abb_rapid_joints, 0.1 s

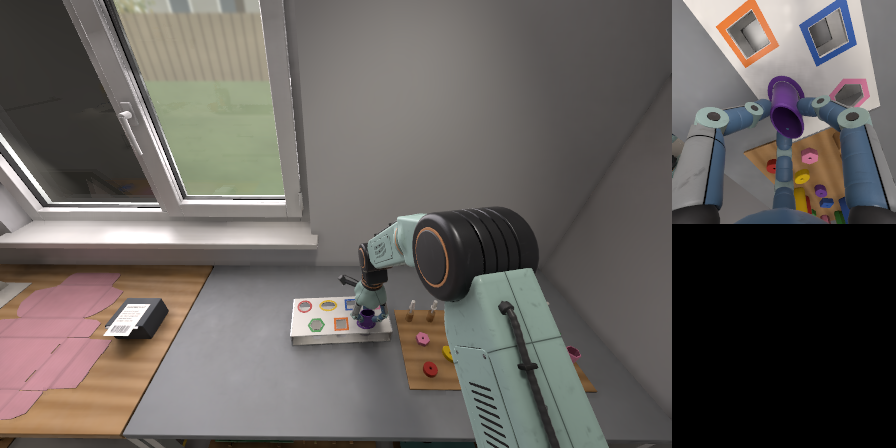R joints -13 44 91 -1 40 69, 537 134 109, 1 1 -100, 57 -82 0, 29, tips 0 -22 146, 20 11 146, -20 12 146. Torso joints 310. Base. Camera 57 213 799, 81 3 -58, 4 -100 0
MoveAbsJ [-13.5,43.7,90.5,-1.1,39.8,69.2], vmax, fine, tool0;
g_MoveTo 29.2;
Set_thumb [0.0,-21.6,145.8];
Set_index [20.4,11.5,146.3];
Set_middle [-19.6,11.8,146.0];
Set_torso [310.4];
Set_base [0.0,0.0,0.0];

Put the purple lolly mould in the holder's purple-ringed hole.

MoveAbsJ [-13.4,45.5,90.5,-1.1,38.0,69.2], vmax, fine, tool0;
g_MoveTo 14.7;
Set_thumb [0.0,-14.8,142.8];
Set_index [8.5,6.5,141.3];
Set_middle [-10.1,8.2,142.1];
Set_base [-0.2,0.1,0.0];
